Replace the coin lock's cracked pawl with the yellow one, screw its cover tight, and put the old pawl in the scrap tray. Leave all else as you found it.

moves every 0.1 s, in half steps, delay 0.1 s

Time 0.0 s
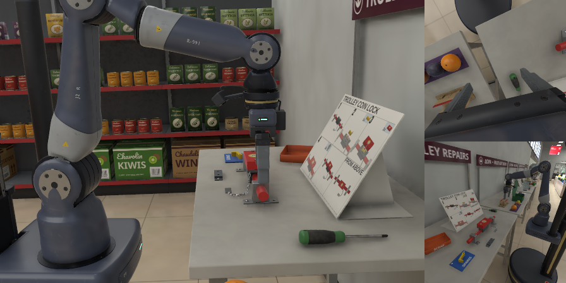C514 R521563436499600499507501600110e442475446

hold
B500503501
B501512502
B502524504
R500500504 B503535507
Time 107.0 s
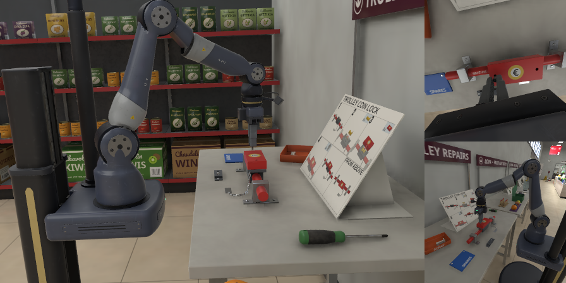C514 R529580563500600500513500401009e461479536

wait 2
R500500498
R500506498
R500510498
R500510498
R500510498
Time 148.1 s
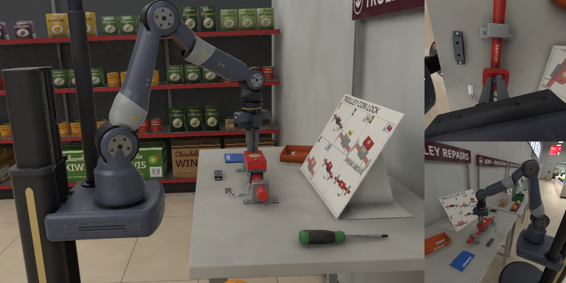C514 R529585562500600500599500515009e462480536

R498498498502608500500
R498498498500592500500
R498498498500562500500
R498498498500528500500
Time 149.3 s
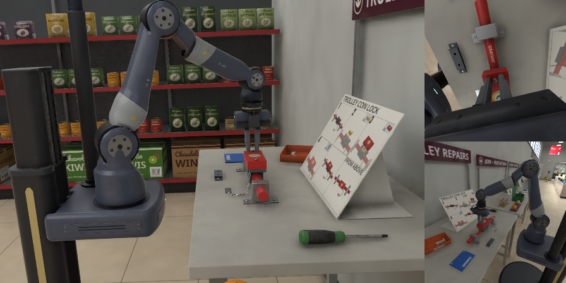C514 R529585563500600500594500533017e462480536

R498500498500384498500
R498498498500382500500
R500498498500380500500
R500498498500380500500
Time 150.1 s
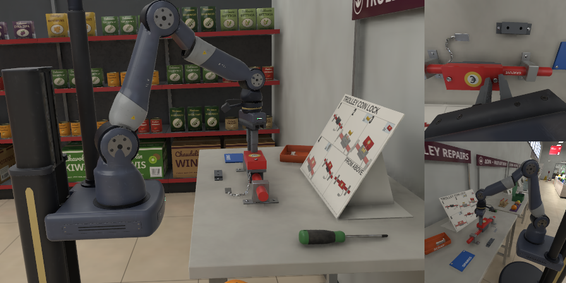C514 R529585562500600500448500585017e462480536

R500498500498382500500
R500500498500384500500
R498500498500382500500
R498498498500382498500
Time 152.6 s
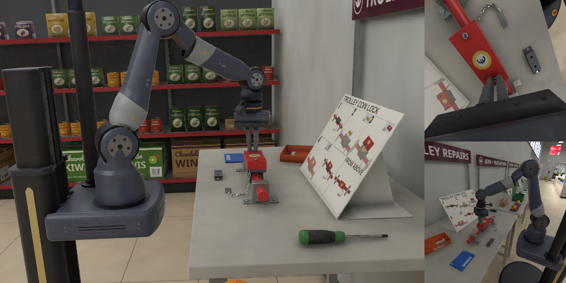C514 R529585563500600500410500544009e462480536

R498498498502620502500
R496498498502618500500
R496498498500616500500
R496498498500616502500
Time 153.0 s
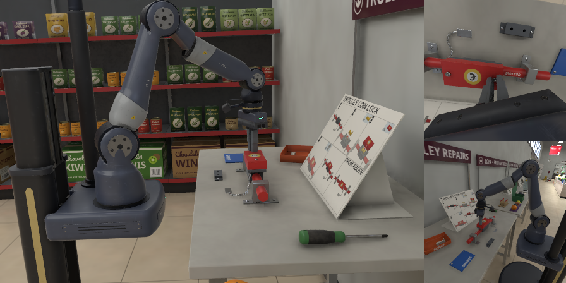C514 R529585563501600500479500598009e462480536

R496498498502618502500
R496500498502618502500
R496500500500618502500
R496500500500620502500
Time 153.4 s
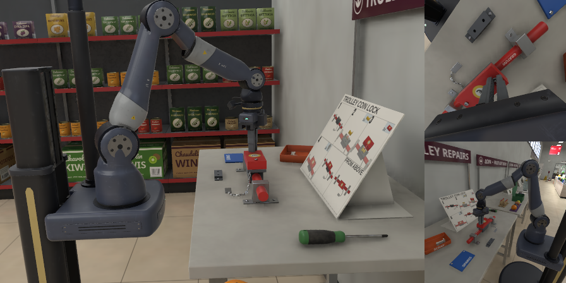C514 R529585562500600500563500577009e462480536

R498500500502616500500
R498500500502618500500
R498500500502616500500
R498500500500610500500
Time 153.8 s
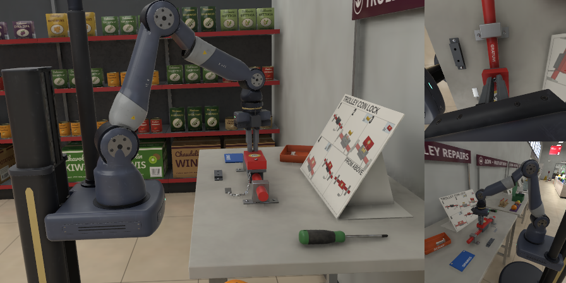C514 R529585562500600500600500499009e462480536

R498498500500602500500
R498498500502574500500
R500498500502534500500
hold
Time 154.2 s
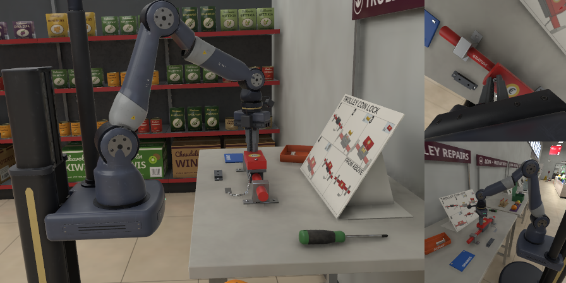C514 R529585562501600500580499439009e462480536

hold
R500498500500462500510
R500498500500422500508
R498498500500396500500
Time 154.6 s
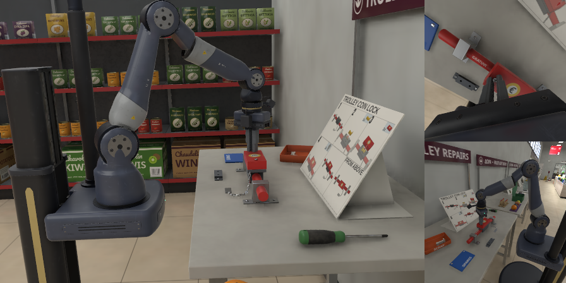C514 R529585563500600500589500455014e462480536

R498500498500386500500
R498500498500384500500
R500500498500382500500
R500498498500382500500
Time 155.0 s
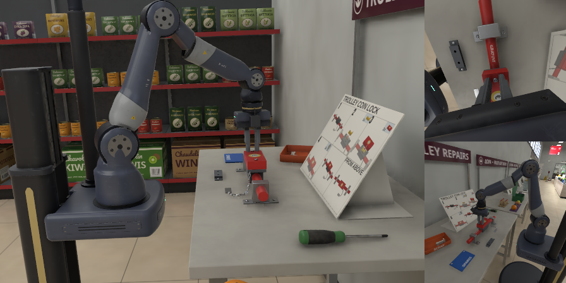C514 R529585563500600500593500538019e462480536

R498498498500382500500
R498498498500384498500
R498500498500384498500
R500500500500384500500
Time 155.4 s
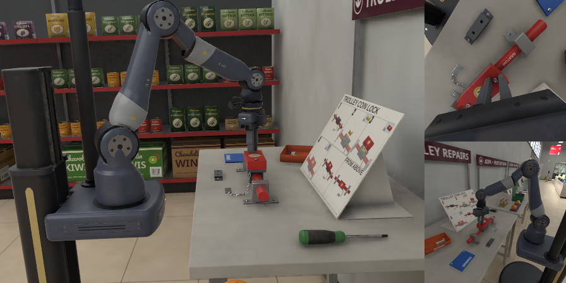C514 R529585563501600500528500596017e462480536

R500498500500380500500
R500498498500382500500
R498498498500384500500
R498500498500382500500
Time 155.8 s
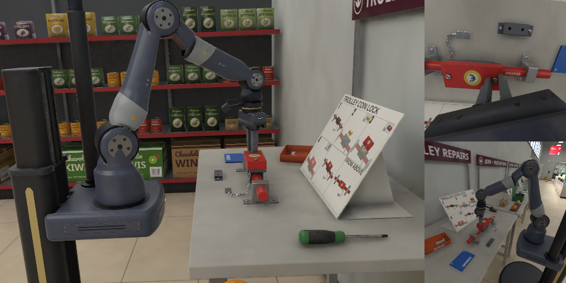C514 R529585563500600500442500582017e462480536

R498498498500384500500
R500498498500384498500
R500498498500380498500
R498500498498384498500
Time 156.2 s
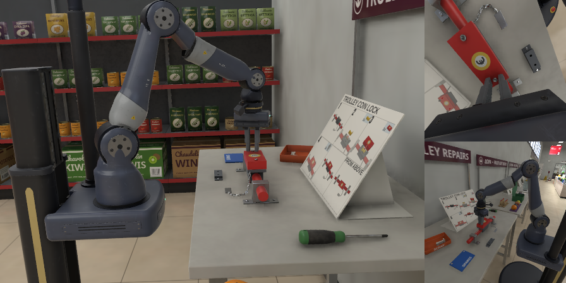C514 R529585563500600500400500506017e462480536

R498500498500386498500
R498498498500392500500
R500498498500410500500
R500500500500448500500
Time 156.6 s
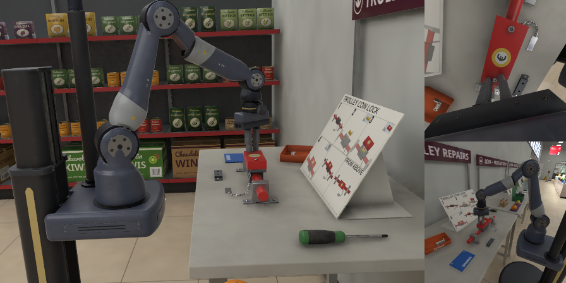C514 R529585562500600500428500430017e462480536

R500500500500482500500
R498498498
R498498498
hold
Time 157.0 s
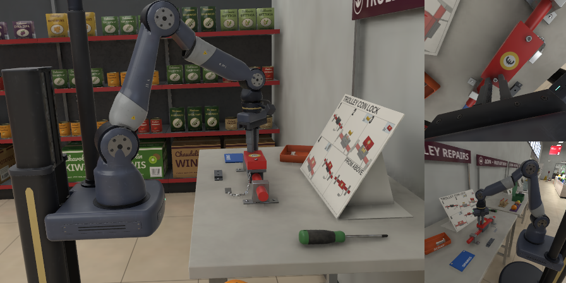C514 R529585563500600500440500420017e462480536

hold
R498500498500500500483
hold
R500498498
hold
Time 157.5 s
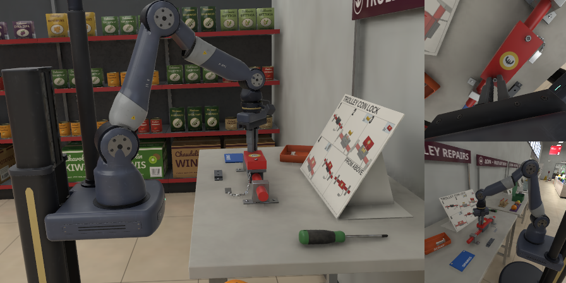C514 R529585563500600500440500420010e462480536

R500498498500520500500
R500498498500552500500
R500498498500582500500
R500498498500602500500
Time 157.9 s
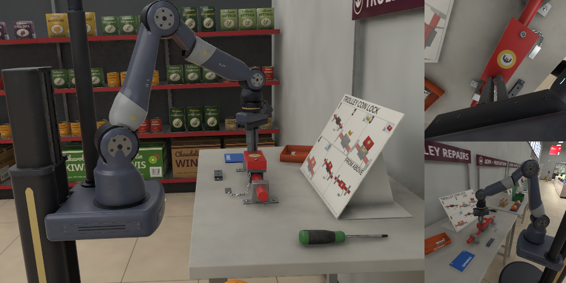C514 R529585563500600500421500439009e462480536

R498498498500614500500
R498498498500620500500
R498498498500618500500
R498498498500616500500
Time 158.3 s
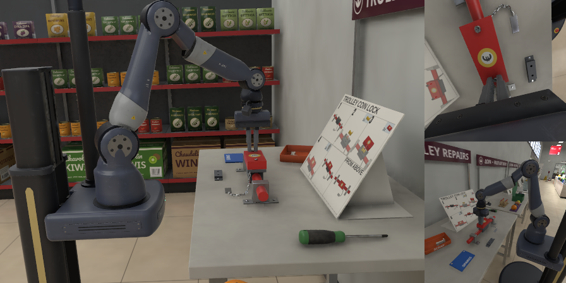C514 R529585563500600500402500521009e462480536

R498498498502618500500
R498498498502616500500
R498498498502620502500
R498498498500618502500
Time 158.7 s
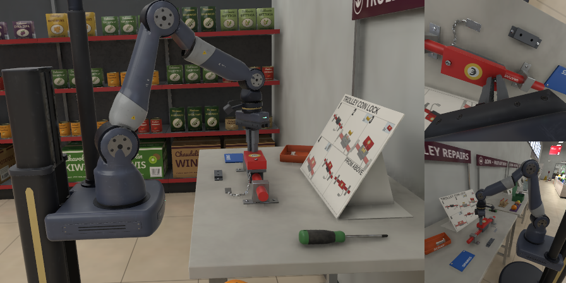C514 R529585563501600500456500590009e462480536

R496498498500616502500
R496498498502616500500
R496498498502620500500
R496498500502616502500
